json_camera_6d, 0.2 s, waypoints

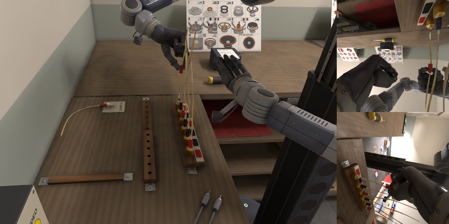R 39 -145 787, 27 91 -31, 93 -17 31, 0, tips 15 37 124, 16 58 126, 6 45 63, -10 43 56, -22 42 51. L 152 -153 772, -44 -82 37, -37 -21 -91, 0, tips 15 -41 123, 22 -51 126, 4 -50 125, -12 -51 122, -27 -53 109. Base. Camera 493, 3 -83 -56
{"right": {"position": [0.039, -0.145, 0.787], "rotation": [-0.233, 0.370, 0.899, 0.934, -0.173, 0.313], "gripper": 0.000, "thumb": [0.015, 0.037, 0.124], "index": [0.016, 0.058, 0.126], "middle": [0.006, 0.045, 0.063], "ring": [-0.010, 0.043, 0.056], "little": [-0.022, 0.042, 0.051]}, "left": {"position": [0.152, -0.153, 0.772], "rotation": [-0.817, 0.537, 0.211, -0.369, -0.206, -0.906], "gripper": 0.000, "thumb": [0.015, -0.041, 0.123], "index": [0.022, -0.051, 0.126], "middle": [0.004, -0.050, 0.125], "ring": [-0.012, -0.051, 0.122], "little": [-0.027, -0.053, 0.109]}, "base": [0.000, 0.000, 0.000]}

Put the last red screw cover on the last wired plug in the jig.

{"right": {"position": [0.034, -0.095, 0.823], "rotation": [-0.471, 0.430, 0.771, 0.672, -0.392, 0.629], "gripper": 0.001, "thumb": [0.016, 0.046, 0.121], "index": [0.017, 0.048, 0.122], "middle": [0.006, 0.044, 0.064], "ring": [-0.010, 0.043, 0.056], "little": [-0.022, 0.042, 0.051]}, "left": {"position": [0.153, -0.153, 0.772], "rotation": [-0.820, 0.532, 0.210, -0.368, -0.208, -0.906], "gripper": 0.000, "thumb": [0.016, -0.044, 0.123], "index": [0.021, -0.048, 0.125], "middle": [0.005, -0.049, 0.124], "ring": [-0.012, -0.051, 0.122], "little": [-0.027, -0.053, 0.109]}, "base": [0.000, 0.000, 0.000]}
